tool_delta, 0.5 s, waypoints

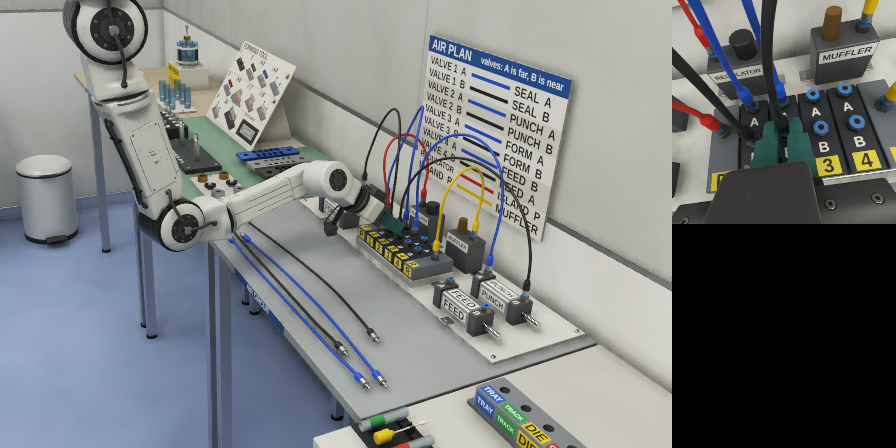R 169 675 1469, 70 60 37, 48 -1 -88, 12. Base. Camera 1615, 2 42 91, 100 -5 0

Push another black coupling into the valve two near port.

R481499510500495500488
